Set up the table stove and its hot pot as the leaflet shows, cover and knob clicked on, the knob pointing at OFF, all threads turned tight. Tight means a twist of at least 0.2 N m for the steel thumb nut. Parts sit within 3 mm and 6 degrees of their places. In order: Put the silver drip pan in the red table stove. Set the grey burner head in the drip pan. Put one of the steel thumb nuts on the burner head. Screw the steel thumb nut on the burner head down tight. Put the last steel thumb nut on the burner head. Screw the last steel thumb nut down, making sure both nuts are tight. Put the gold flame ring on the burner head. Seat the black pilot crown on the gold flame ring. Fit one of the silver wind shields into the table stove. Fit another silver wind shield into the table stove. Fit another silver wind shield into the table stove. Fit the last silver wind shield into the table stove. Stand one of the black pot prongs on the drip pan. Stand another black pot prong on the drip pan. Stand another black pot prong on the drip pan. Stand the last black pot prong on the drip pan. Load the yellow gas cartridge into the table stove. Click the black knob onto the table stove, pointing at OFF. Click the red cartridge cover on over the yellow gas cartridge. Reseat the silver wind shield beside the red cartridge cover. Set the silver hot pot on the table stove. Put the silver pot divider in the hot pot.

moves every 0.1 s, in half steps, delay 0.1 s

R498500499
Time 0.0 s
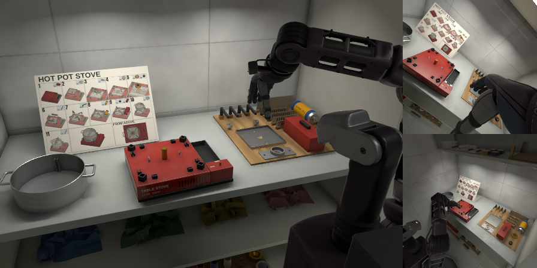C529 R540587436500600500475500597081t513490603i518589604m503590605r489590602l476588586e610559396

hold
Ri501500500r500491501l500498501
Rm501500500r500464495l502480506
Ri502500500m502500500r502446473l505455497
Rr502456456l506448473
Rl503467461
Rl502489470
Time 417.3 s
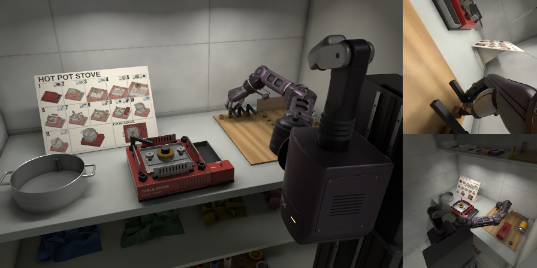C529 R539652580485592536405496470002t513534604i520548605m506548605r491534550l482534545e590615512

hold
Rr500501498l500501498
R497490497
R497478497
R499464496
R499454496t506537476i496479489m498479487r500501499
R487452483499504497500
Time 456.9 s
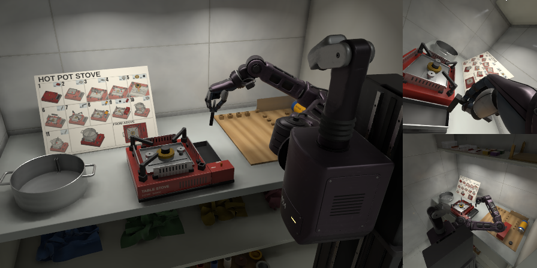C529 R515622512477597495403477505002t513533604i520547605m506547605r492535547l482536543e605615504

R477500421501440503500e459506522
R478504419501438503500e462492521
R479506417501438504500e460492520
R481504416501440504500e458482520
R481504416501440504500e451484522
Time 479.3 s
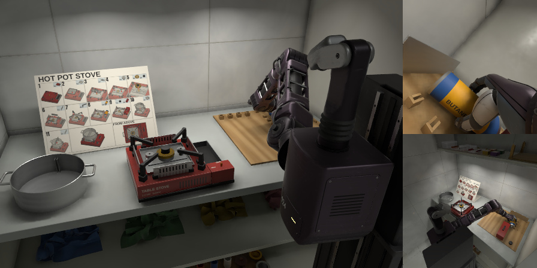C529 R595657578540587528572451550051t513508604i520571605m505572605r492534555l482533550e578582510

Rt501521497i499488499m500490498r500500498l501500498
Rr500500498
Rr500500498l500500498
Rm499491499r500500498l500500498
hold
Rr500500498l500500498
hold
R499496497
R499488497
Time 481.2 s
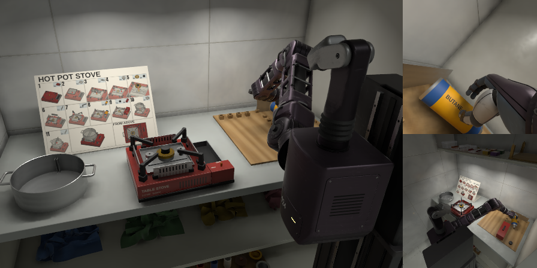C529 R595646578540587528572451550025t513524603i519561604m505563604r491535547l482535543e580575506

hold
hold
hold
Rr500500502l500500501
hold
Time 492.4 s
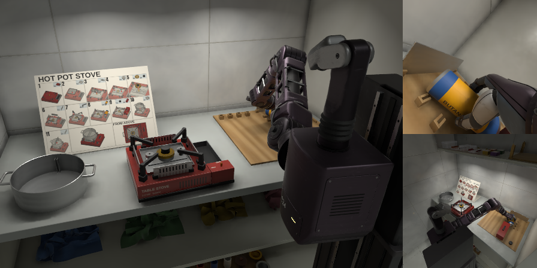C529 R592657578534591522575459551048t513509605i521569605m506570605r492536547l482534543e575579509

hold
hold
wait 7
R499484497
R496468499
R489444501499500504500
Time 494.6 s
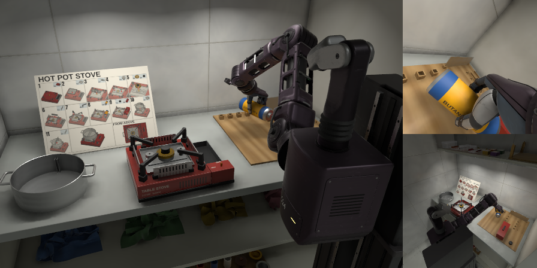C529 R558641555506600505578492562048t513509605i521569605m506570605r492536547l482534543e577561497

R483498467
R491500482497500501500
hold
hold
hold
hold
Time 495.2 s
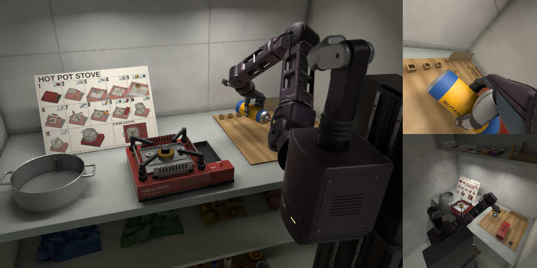C529 R556641551505600503578494562048t513509605i521569605m506570605r492536547l482534543e577560496

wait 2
B502501499
B508505495
B517510489
R496494494 B527515483
B536520478
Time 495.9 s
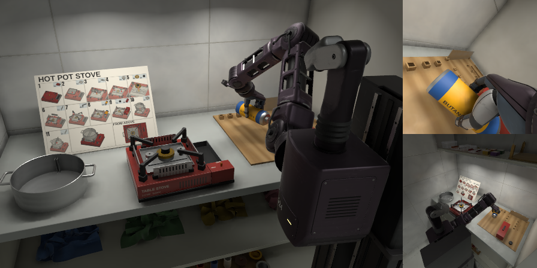C529 R555641547505600503580494560048t513509605i521569605m506570605r492536547l482534543e574560492

B543524473
B549528469
B554530466
B558532464
B560533463
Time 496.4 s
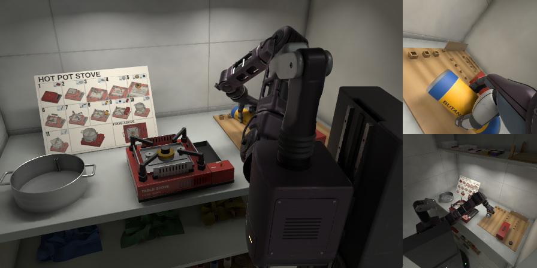C529 R547641532505600503586494550048t513509605i521569605m506570605r492536547l482534543e560560475

B561533463
B560533463
B557531464
Rt503533491i497482497l500501500 B554530466
B549527470
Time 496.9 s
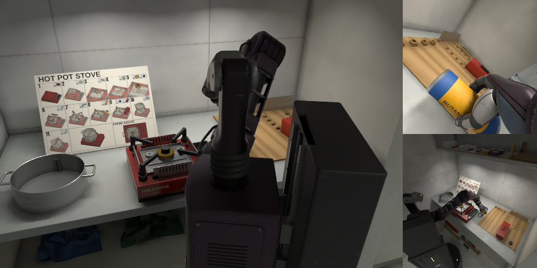C529 R536641516506600502592494538048t513509605i520569605m506570605r492536547l482534543e541560458

B542524474
B534519479
B526514484
Rt502532493i499483498m500484497 B516509490
Rt502530493 B507505495
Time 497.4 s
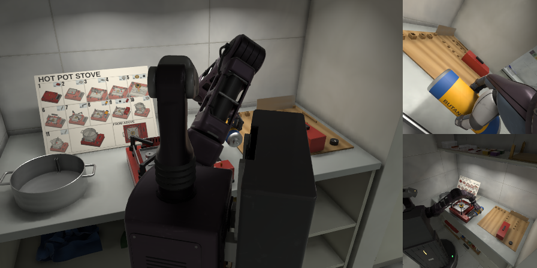C529 R528641508506600501595494531048t514509605i519570605m506569605r492536547l482535543e530560450

Ri499484498m500485497
Rt501528494i499485498m499486497
Rt501527494
Rt501526495i499486498m499487497
hold
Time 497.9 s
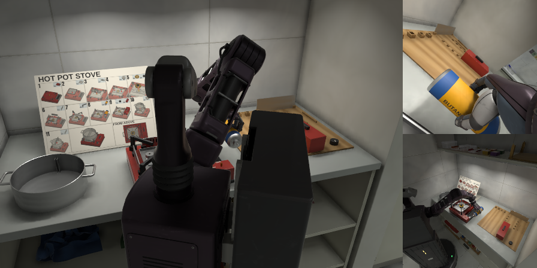C529 R529641507506600501595494531049t514508604i520570605m505569605r492536547l482535543e530560449

Rt501528494i499485498m500486497
Rt501529494
Rt501530494i499484498m500485497
Rt501531493
hold
R492498496500500502500
R482502493498500504500
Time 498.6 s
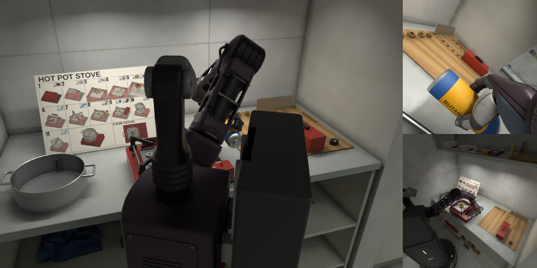C529 R528641507506600501595494531048t513509604i520569605m505569605r492536547l482535543e530560449

R466508487496498508500
R443514480494498514500t501530494
R431516476495498518500
R435516476495498516500
R449514480494498514500
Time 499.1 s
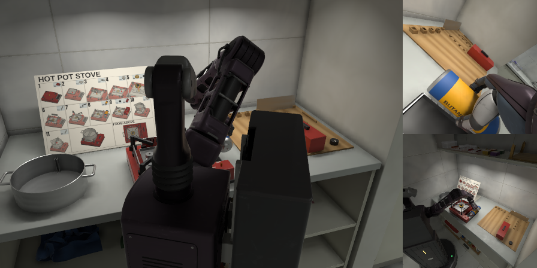C529 R516645503495600498594506533048t512508604i520569605m505570605r492536547l482535543e529561451

R466508487496498510500
R480502491498500506500t503531493m500484496
hold
R496498498
hold
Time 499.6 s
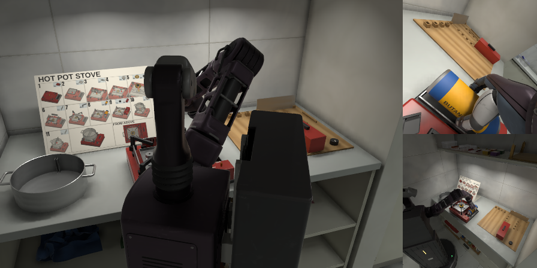C529 R510646501489599495594512533048t512508604i520569605m506569605r492536547l482535543e529562452

hold
hold
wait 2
R500506498
R500516498
R500522498500498500500
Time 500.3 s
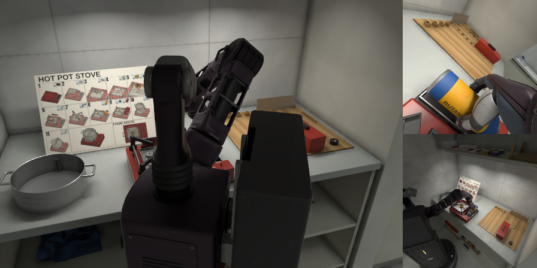C529 R510648501489599495594512533048t512508604i520569605m506569605r492536547l482535543e529563452

R500524498
R500520498
R500516498
R500514498
R498514498
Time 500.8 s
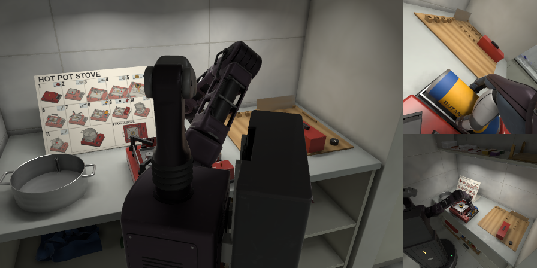C529 R510654501489599495593512534048t512508604i520569605m506569605r492536547l482535543e529565455

hold
Rt504531493m499484496
hold
hold
hold
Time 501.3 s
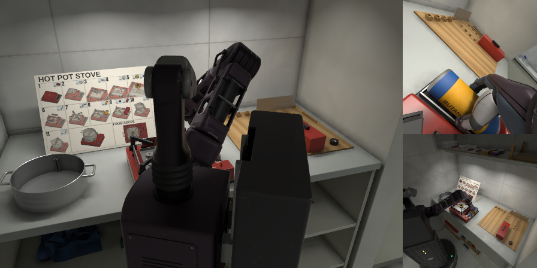C529 R510655501489599495593512534048t514508605i520569605m506569605r492536547l482535543e528566455

hold
hold
R500502498t501517498i499492499m500492498
Rt499500500i500499500m500499500
Rt500498500i500502500m500502500
Rt500498500i500504500m500504500
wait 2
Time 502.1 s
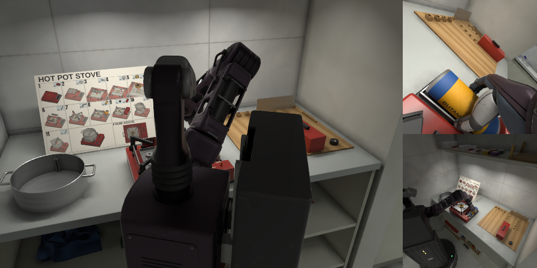C529 R510655501489599495593512534053t514504604i520570605m506570605r492536547l482535543e528566455

Ri500499500m500503501
Ri500499500m500504501
hold
Rm500505501
hold
Rm500505501
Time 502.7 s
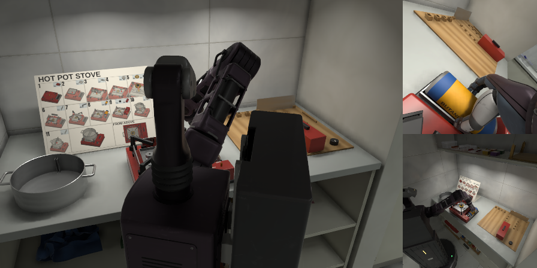C529 R510655501489599495593512534054t514505604i520572605m505571605r492536547l482535543e528566455

Rm500505501
Rm500505501
Rt499502500i500499500m499500500r500498508l501498507
Rt499503500m500497499r500498507l501498506
R498494498
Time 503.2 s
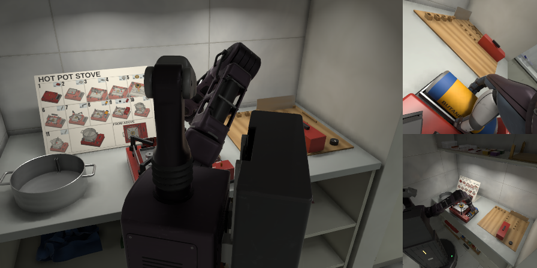C529 R510655501489599495593512534055t513506604i520572605m505575606r492534553l482533548e528566455

R498488500t499501500i500500501
R500476500t500499500i500501500m500500501r500500502l500500501
R500466498t500498500i500502500m500501500
R498466498l500500501
R498474498i500501500
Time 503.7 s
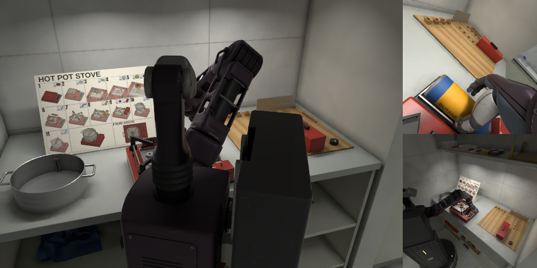C529 R510649501489599495593512534056t513506605i520573605m505574605r492534556l482533550e529563452

R498484498
hold
hold
hold
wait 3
R498508500502500496500
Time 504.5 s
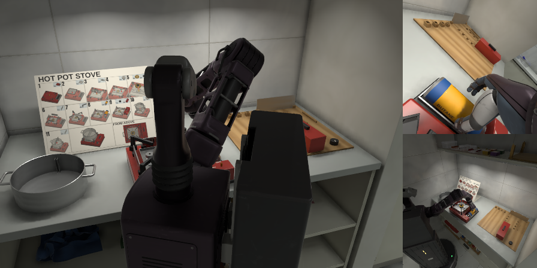C529 R510647501489599495593512534056t513505605i520574605m505574605r492534556l482533550e529562452

R498516500504500494500
R496522498504500494500
R496522498
R498522498
R500518498
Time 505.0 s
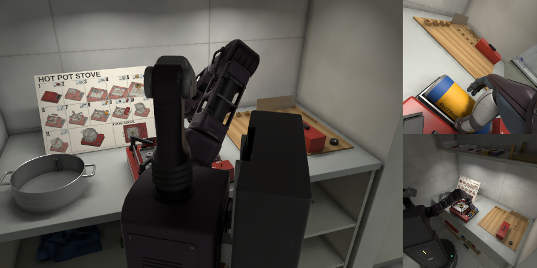C529 R510652501492600497594508534056t513505605i520574605m505574605r492534556l482533550e527564455

hold
R498502498
hold
R498500498
Rt500505500i500495500m500495500
hold
Rt500505500i500495500m500495500
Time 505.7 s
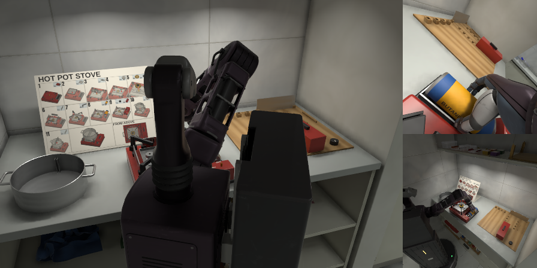C529 R510654501492600497594508534055t513506605i520573605m505573605r492534556l482533550e527565455

Rt500499500i500501500m500498500
Rt500507500i500497500m500497500r500500499
Rt500514499i499494500m500494500r500500497l500500498
Rt501520497i499490499m500492498l501500498
hold
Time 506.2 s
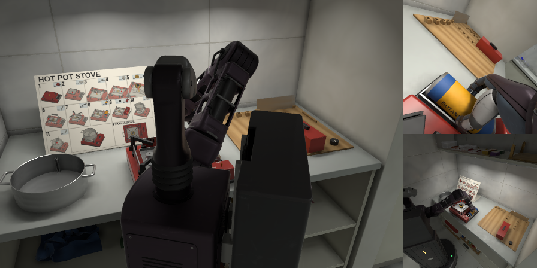C529 R510654501492600497594508534048t513509605i520570605m506570605r492534553l482533549e527565455

Rt501519497i499489499m500490498r500500498l501501498
Rr500500498
Rr500500498l500500498
R498498498500500504500r500500498l500500498
R500498500498500508500
R500500500496500510500r500500498l500500498
R502500500496500512500
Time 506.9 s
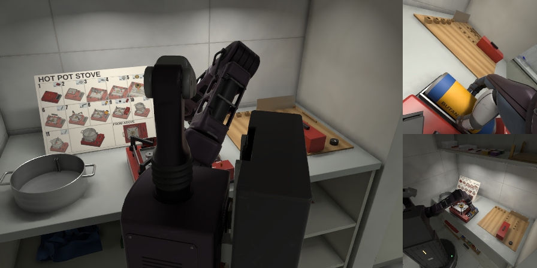C529 R510654501489599496593512534047t513510604i520569605m506569605r492534550l482533545e529565454

R502500500496500512500
R500500498494500512500r500501498l500501499
R500500498494500512500
R500500498496500512500
R500500500496500510500
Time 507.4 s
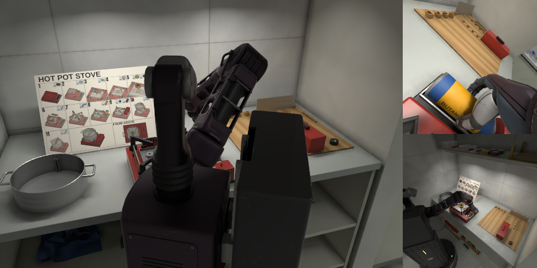C529 R511654501479598493592522533047t512510604i520569605m506569605r492535548l482534543e533566453

R498500500496500508500
R498500498t502519497m499490498r499501499l500501499
R498500498500500502500
hold
hold
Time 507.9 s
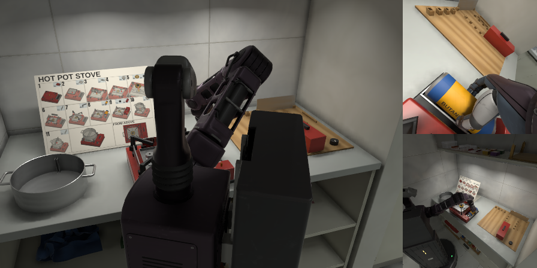C529 R511654501473596491590528533047t513510604i520569605m505569605r491536547l482535542e535567452

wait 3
R496500498
hold
R496500496
hold
hold
Rt501514498i500492499m500493499
Rt500505500i500497500m500498500
Rt500499500i500501500m500501500
Rt500497500i500503500m500503500
Rt500496500i500505500m500505500
hold
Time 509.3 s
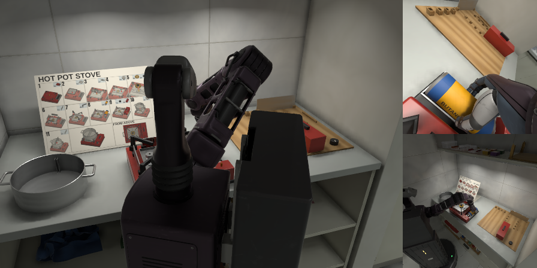C529 R511654501473596491590528533052t513507604i520572605m505571605r491536547l482535542e535567452

hold
Rm500504501
Rm500505501
Ri500499500
R498500500m500506501
R498494500
R500484500m500507501
R500470498t500499500m500503500r500500501l500500501
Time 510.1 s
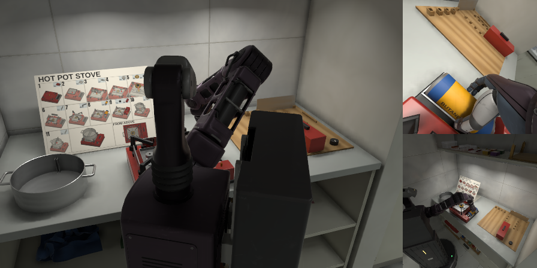C529 R511653501473596491590528533058t513505605i520574605m505576605r491536547l482535542e535567452

R498460498m500498500r500500503l500499503
R498464498m500496500r500499503l501497503
R498476498m500497500r500499505l500499503
R498488500
Rt500501500r500500503l500500502
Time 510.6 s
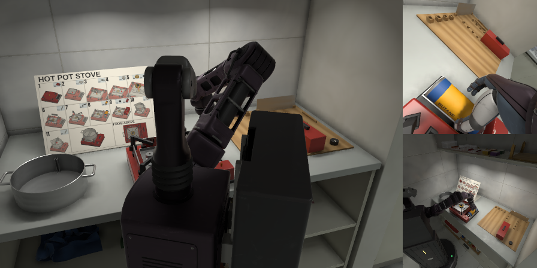C529 R511646501473596491590528533058t513504605i520574605m505574605r491534551l482533546e536564448

R498498498
Rr500500502
Rl501500501
Rl501500501
Rr500500501l500500501
Rl500500501
Rl500500502
Rr500499501
hold
R500498500t500505500i500495500m500495500
R506498506500496498500
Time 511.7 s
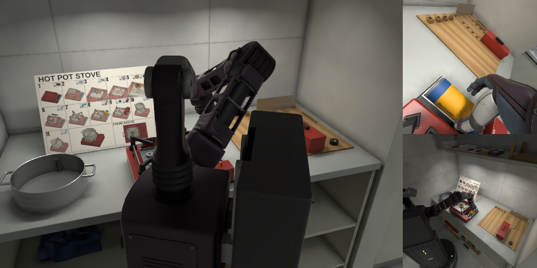C529 R511645501473596491590528533057t513505605i520574605m505574605r491534556l482533550e536564448

R518496513500488496500m500495500
R537490529502478494500t500505500i500498500
R556486542506468492500t501518497i499491499m500491498r500500498l500500498
R574482555508458490500t500507499i500496499m500496499r500500499l500500499
R586480565510450488500t499496500i500501500m500501500l501500500
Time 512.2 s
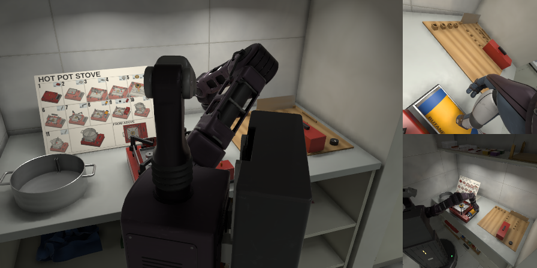C529 R520643509480597488584524549034t513518604i520565605m505565605r491533555l482533549e540566447

R593478571512446488500r500500501
R595476571512446488500
R592476569514446490500
R590478569516448489500
R580482561514452492500
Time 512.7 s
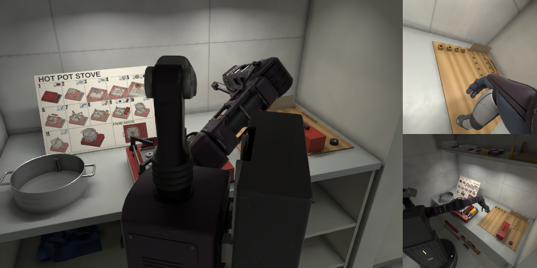C529 R545638527494599491553511584045t512510604i520568605m505568605r491533555l482533550e550577446

R572484553512458494500
R556486542510468496500
R541488531510476496500
R527490521508482498500
R518492513506488498500
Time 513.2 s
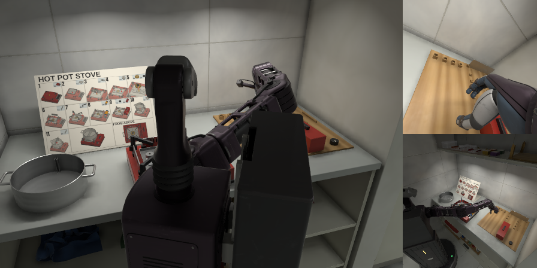C529 R561635539500600499525501597045t512510604i520568605m505568605r491533556l482533550e553589449

R508496506
hold
R498498498500500500500
hold
hold
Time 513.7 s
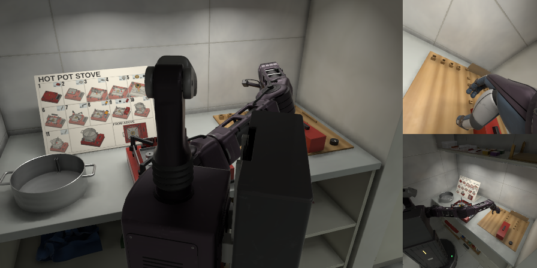C529 R563634540500600500522500598045t512510604i520568605m505568605r491533556l482533550e553590450

B500499499
B500496491
B499488476
B499480458
B498473444
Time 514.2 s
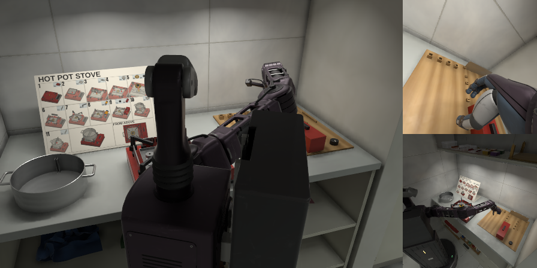C529 R569633540500600500525500597045t512510604i520568605m505568605r491533556l482533550e556591451

B498469436
B497467432
B498469434
B498472442
B498478453
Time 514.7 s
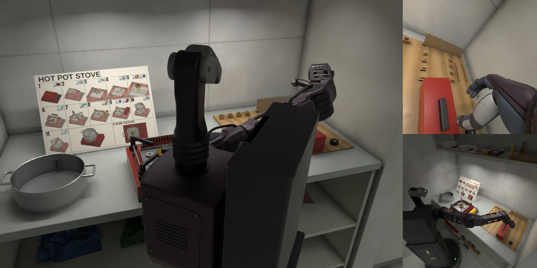C529 R619634535500600500548500588045t512510604i520568605m505568605r491533556l482533550e586591451

B499486469
B500494486
hold
hold
hold
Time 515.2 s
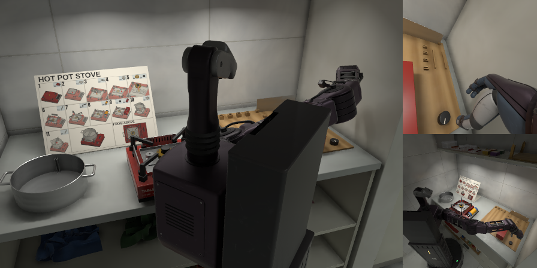C529 R633634531500600500555500584045t512510604i520568605m505568605r491533556l482533550e592590450

hold
hold
hold
hold
R497510497
R498526496
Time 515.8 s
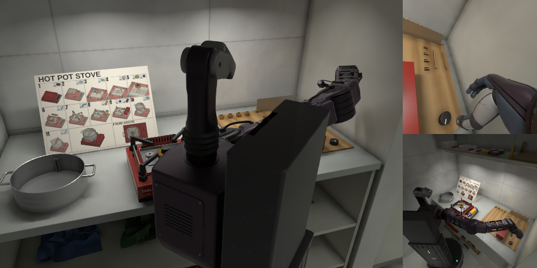C529 R633634531500600500555500584045t512510604i520568605m505568605r491533556l482533550e592591450

R500548494
R499564492
R500566494
R497556497500502500500
R495540498
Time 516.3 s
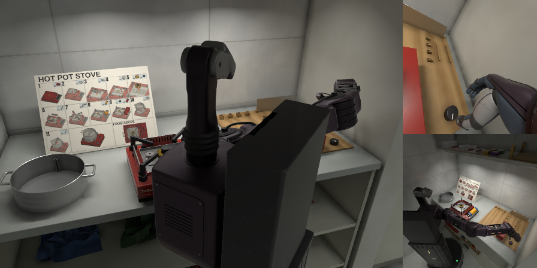C529 R633648530500600500555500584045t512510604i520568605m505568605r491533556l482533550e594597448

R495524498
R497510499
hold
hold
hold
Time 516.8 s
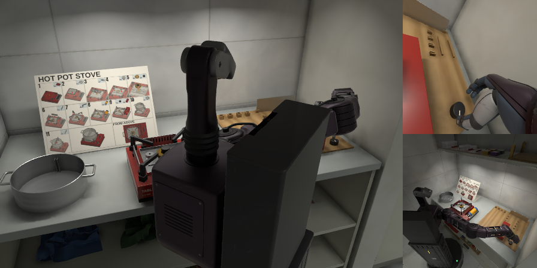C529 R633653530500600500555500583045t512510604i520568605m505568605r491533556l482533550e594599449

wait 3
R498508494500502500500
R497518493500504500500
R498528494499504498500
R497534497499504498500
R495528498
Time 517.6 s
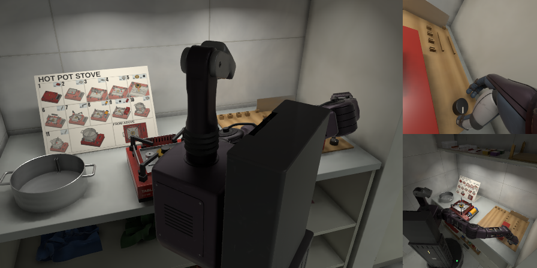C529 R633659529500600500557500582045t512510604i520568605m505568605r491533556l482533550e594601448

R497520497
hold
R497502499
hold
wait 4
R498498501500498500500t500506500i500490500m500490500
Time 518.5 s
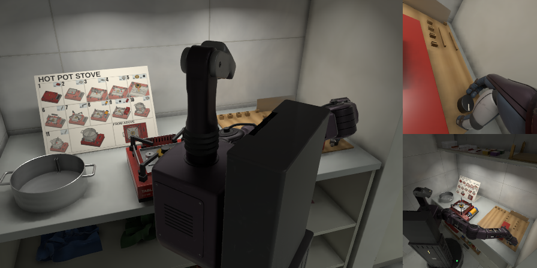C529 R633661529500600500558500582045t512510604i520568605m505568605r491533556l482533550e594602449

R496496502
R496498502501498502500i500495500m500495500
Rt500504500i500497500m500497500
R497498499t500504500
Rt500504500
